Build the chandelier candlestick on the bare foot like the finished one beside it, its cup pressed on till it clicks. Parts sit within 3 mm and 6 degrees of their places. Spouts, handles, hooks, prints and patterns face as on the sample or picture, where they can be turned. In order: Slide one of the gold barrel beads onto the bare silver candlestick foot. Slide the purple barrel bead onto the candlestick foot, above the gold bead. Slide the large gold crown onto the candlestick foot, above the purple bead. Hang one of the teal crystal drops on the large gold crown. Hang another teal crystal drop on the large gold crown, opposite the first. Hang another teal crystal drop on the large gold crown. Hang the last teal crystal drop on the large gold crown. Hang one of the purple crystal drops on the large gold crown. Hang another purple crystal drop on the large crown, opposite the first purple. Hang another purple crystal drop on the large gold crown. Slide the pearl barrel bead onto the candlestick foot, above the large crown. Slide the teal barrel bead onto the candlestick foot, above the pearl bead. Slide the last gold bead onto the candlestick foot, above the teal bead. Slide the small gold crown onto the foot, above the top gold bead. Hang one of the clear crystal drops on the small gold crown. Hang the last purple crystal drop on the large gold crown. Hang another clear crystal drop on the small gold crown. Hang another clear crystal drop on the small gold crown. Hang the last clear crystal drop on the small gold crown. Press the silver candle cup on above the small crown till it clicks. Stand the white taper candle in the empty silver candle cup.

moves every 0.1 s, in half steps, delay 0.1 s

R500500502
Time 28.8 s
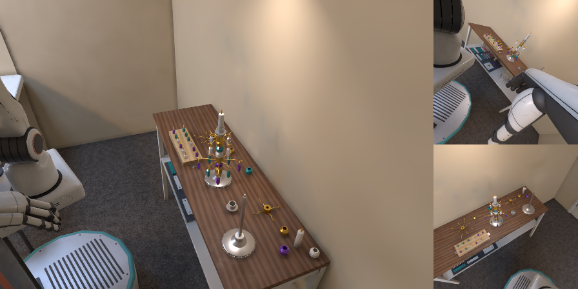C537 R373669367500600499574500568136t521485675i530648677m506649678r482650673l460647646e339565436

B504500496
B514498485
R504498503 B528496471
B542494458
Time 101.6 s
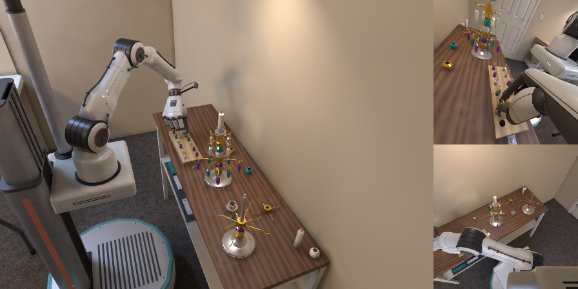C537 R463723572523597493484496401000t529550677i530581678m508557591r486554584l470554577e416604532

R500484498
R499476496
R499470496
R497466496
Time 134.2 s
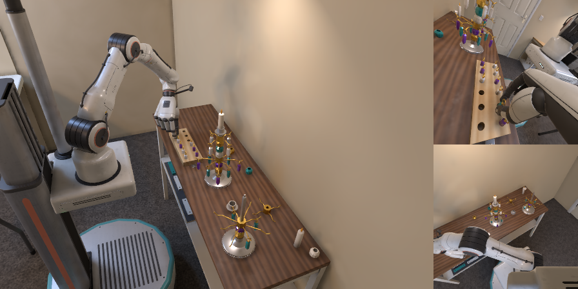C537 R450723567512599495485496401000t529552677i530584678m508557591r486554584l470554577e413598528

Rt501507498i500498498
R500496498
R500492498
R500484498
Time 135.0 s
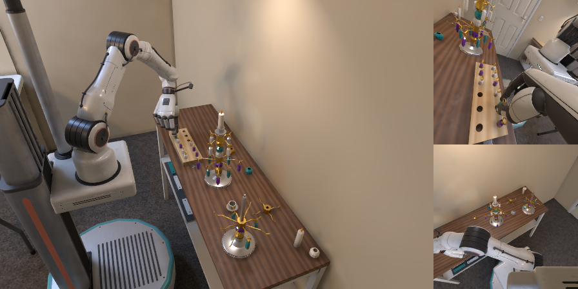C537 R450719567511599495485497401000t530554676i530586678m508557591r486554584l470554577e413596526

R491464477500502502500
R488466462502502502500
R487468448502502502500
R490470431502502502500
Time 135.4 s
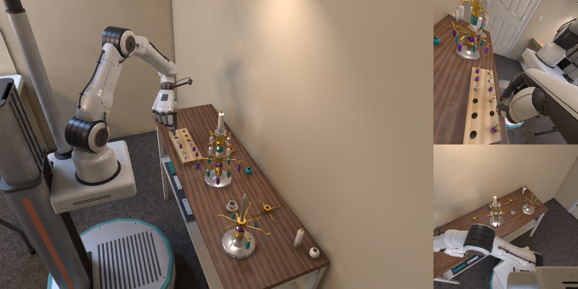C537 R448711563511599496484498401000t530554676i530586678m508557591r486554584l470554577e411589520

R498474419505504503500
R507478407505504503500
R514480399505504503500
R519484394502504502500
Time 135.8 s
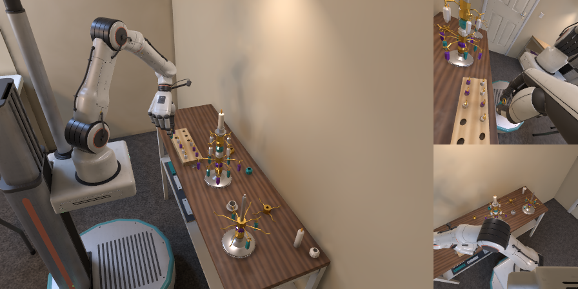C537 R448706546509600500482502402000t530554676i530586678m508557591r486554584l470554577e408578506

R524486387502504502500
R529486382504504501500
R533488381504504501500
R538490376502504500500
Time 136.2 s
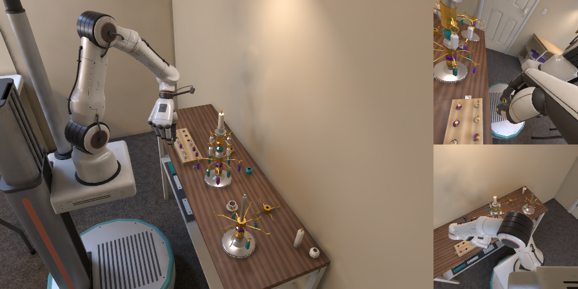C537 R453703523508600505480506402000t530554676i530586678m508557591r486554584l470554577e406570489

R540492375502502500500
R540492375502502500500
R542492375502504498500
R544494375502502498500
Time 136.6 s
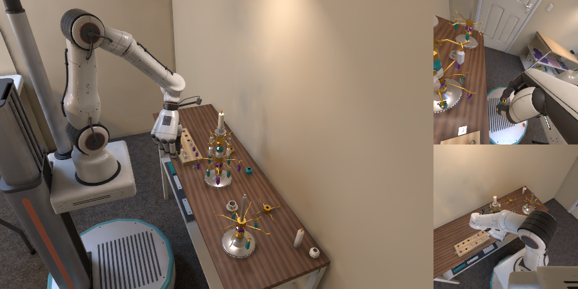C537 R461701496507599509478510403000t530554676i530586678m508557591r486554584l470554577e400566474

R544496375502502498500
R544498375502502498500
R544500375502500498500
R546500376501500496500
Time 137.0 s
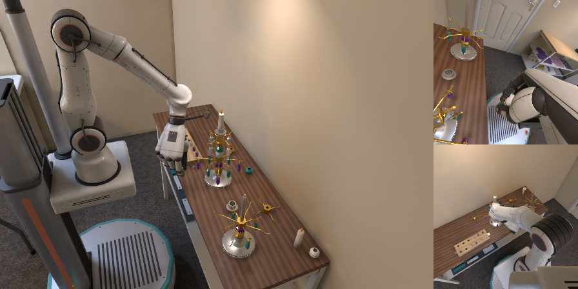C537 R470701469507599514477515404000t530554676i530586678m508557591r486554584l470554577e396565466

R544502379501500494500
R544504379501498494500
R545506382501496494500
R546506388501496494500
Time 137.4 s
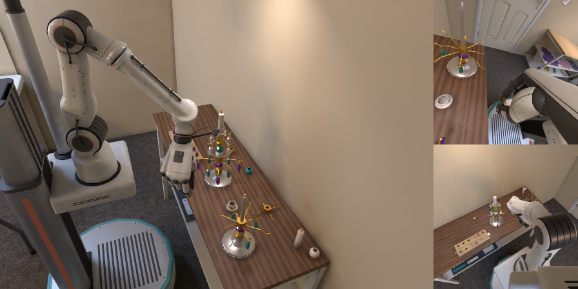C537 R480701443509598518479520404000t530554676i530586678m508557591r486554584l470554577e398565464

R546506395499498494500
R549508402499498494500
R551510412501498494500
R550510426501498494500
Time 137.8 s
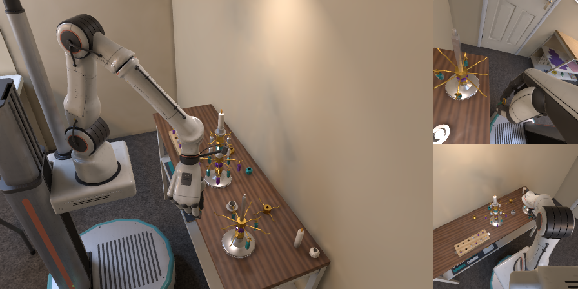C537 R490703421512597522482524405000t530554676i530586678m508557591r486554584l470554577e407567459

R551510439499498496500
R546510454499498496500
R540508465
R526504478
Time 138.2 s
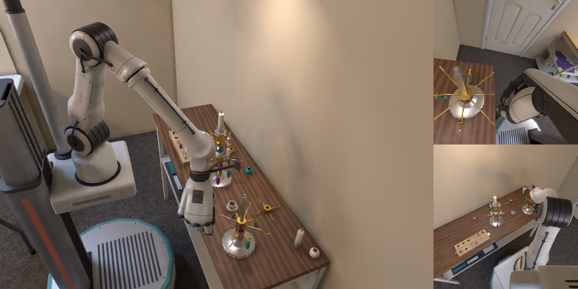C537 R500706407513596524485526405000t530554676i530586678m508557591r486554584l470554577e417570453

R514502491
R504500497500500498500
hold
hold
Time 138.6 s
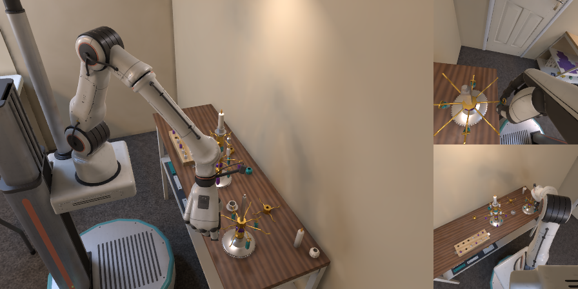C537 R504707404514596524485526405000t530554676i530586678m508557591r486554584l470554577e420572451

R500498500
hold
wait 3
R498500502
hold
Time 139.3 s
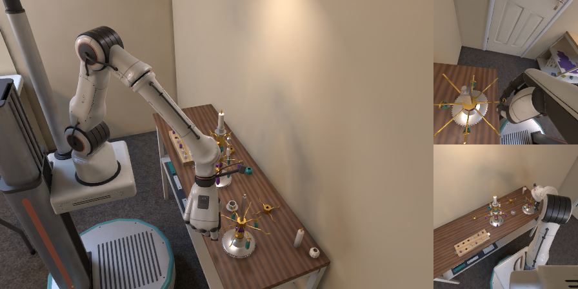C537 R504706404514596524485526405000t530554676i530586678m508557591r486554584l470554577e420572451

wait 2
R500498502
R502498502
R507500503503498504500
R511502506507498505500
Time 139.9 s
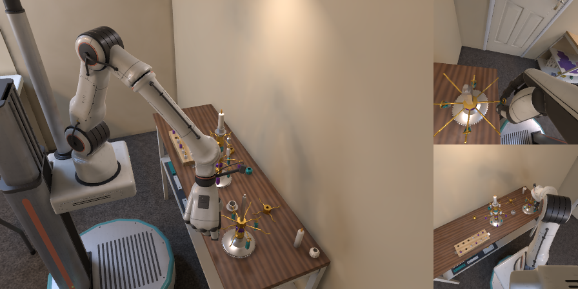C537 R505707405514596524485526405000t530554676i530586678m508557591r486554584l470554577e421572451

R518504509507498505500
R518506509505498505500
R518508507
R513510505502500500500
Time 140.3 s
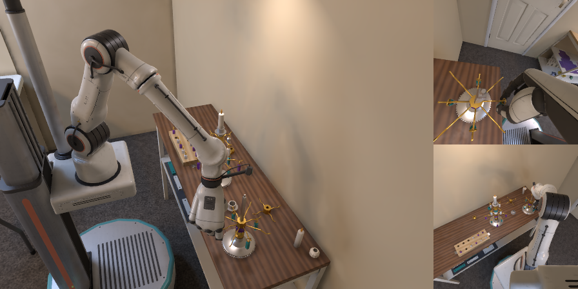C537 R508708406510595529486530406000t530554676i530586678m508557591r486554584l470554577e425574449

R509508506
R507506503
R502504502
hold
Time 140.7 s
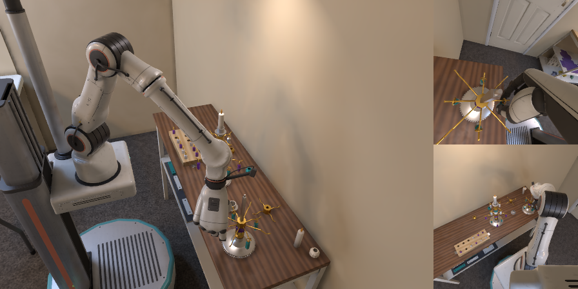C537 R510710407510595529486531406000t530554676i530586678m508557591r486554584l470554577e428575449

hold
hold
hold
hold
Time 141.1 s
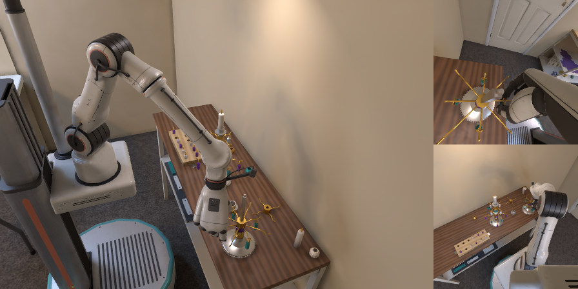C537 R510710407510595529486531406000t530554676i530586677m508557591r486554584l470554577e428575449

Rt505493500i500509499
Rt507490500i499509500
Rt508487499i498509499
Rt500496500i499512500
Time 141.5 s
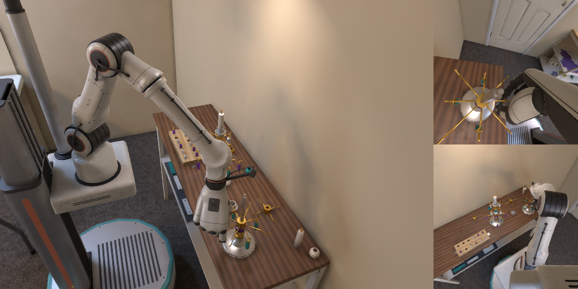C537 R510710407510595529486531406004t534549676i530592677m508557591r486554584l470554577e428575449

Rt496502501i501507501
Rt494505501i501504501
Rt496503501
Rt497501500i500499500
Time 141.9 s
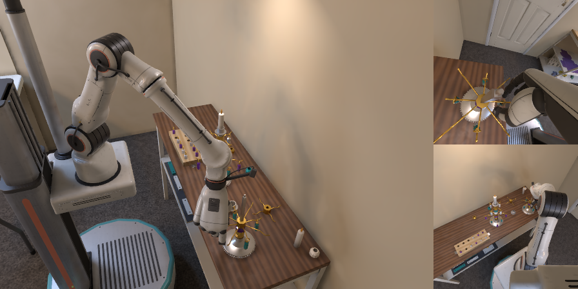C537 R510710407510595529486531406012t533546677i530602678m508557591r486554584l470554577e428575449

hold
hold
hold
R498498500
R494498501
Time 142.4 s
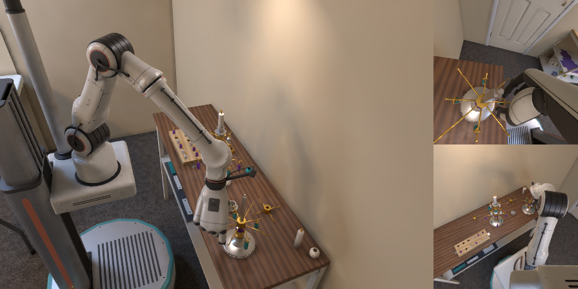C537 R510710407510595529486531406010t530548677i530601678m508557591r486554584l470554577e428575449

R488496502
R484494501
R478492502
R470492504
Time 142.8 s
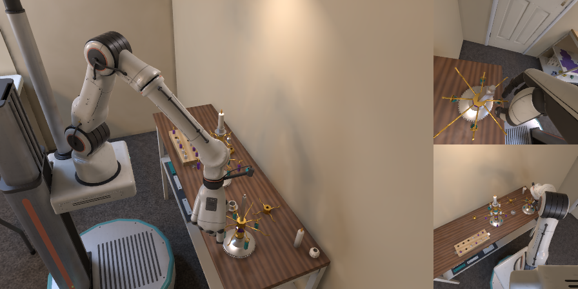C537 R508709407510595529486531406010t530548677i530601678m508557591r486554584l470554577e426574449

R461488508
R450482516498498502500
R443476530498496502500
R439474543496494503500
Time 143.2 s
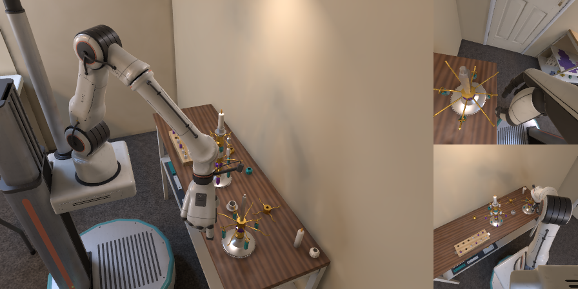C537 R499706410509595529486530406010t530548677i530601678m508557591r486554584l470554577e419571452

R440470557496494503500
R445468571496496503500
R452468583496496503500
R458470594496494503500
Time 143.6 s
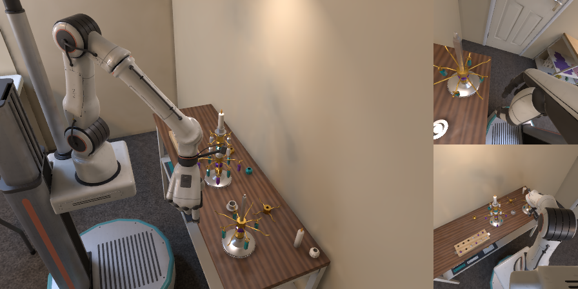C537 R486700423508596526489526404010t530548677i530601678m508557591r486554584l470554577e403566459

R464470603496494503500
R468470611495494503500
R470474614495494503500
R475480615496494503500
